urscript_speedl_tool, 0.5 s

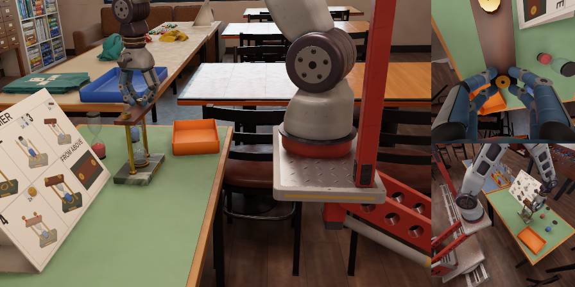R -227 352 1175, 0 100 0, -96 0 29, 18, tips 19 -17 146, 18 17 147, -18 17 147, -18 -17 147. Base. Camera 1337, -1 39 92, 100 3 0

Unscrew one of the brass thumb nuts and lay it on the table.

speedl(in_tool([0.000, 0.000, 0.000, 0.01, -0.01, 2.24]), a=5)
rq_move(217)
set_thumb([0.000, 0.000, 0.000])
set_index([0.000, 0.000, 0.000])
set_middle([0.000, 0.000, 0.000])
set_ring([0.000, 0.000, 0.000])
set_base([0.000, 0.000, 0.000])
